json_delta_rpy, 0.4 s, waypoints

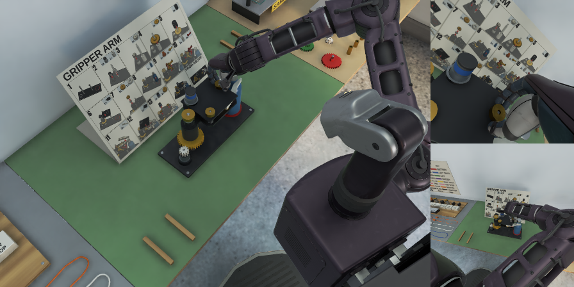R 541 -49 177, 0 -1 -100, 98 18 -1, 27, tips 12 19 105, 20 58 106, 5 58 105, -8 34 50, -18 33 45. Base. Camera -76 314 1022, 46 -26 -85, -49 -87 0

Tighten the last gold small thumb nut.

{"arm": {"position": {"x": 0.6, "y": 0.8, "z": 0.4}, "rotation": {"roll": 0.5, "pitch": -0.1, "yaw": 38.7}, "grip": 0.34, "thumb": {"thumb_x": -0.2, "thumb_y": 0.6, "thumb_z": 0.0}, "index": {"index_x": 0.0, "index_y": -0.6, "index_z": 0.0}, "middle": {"middle_x": 0.0, "middle_y": 0.2, "middle_z": 0.0}, "ring": {"ring_x": 0.0, "ring_y": 0.0, "ring_z": 4.4}, "little": {"little_x": 0.2, "little_y": -0.9, "little_z": 3.5}}, "base": {"forward": -0.1, "left": 0.0, "turn_left": 0.0}}
